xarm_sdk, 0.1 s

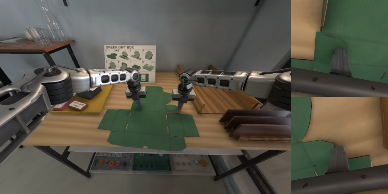R 536 -209 23, 3 -5 -100, -11 -99 5, 0. L 559 37 22, 2 -16 -99, -11 -98 15, 0. Base. Head 0 40. Camera 123 0 449, 77 0 -64, 0 -100 0
right.set_servo_cartesian([535.6, -208.5, 23.0, 177.2, -2.1, -6.0])
right.set_gripper_position(0)
left.set_servo_cartesian([558.8, 36.7, 22.3, 171.2, -1.9, -5.9])
left.set_gripper_position(0)
base.move(0.0, 0.0, 0.0)
head.move(0.0, 40.1)

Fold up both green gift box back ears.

right.set_servo_cartesian([537.5, -195.3, 45.0, 182.5, -2.0, -5.6])
right.set_gripper_position(1)
left.set_servo_cartesian([558.6, 35.6, 15.5, 170.9, -2.0, -6.0])
base.move(-0.1, 0.0, 0.0)
head.move(0.1, 40.1)
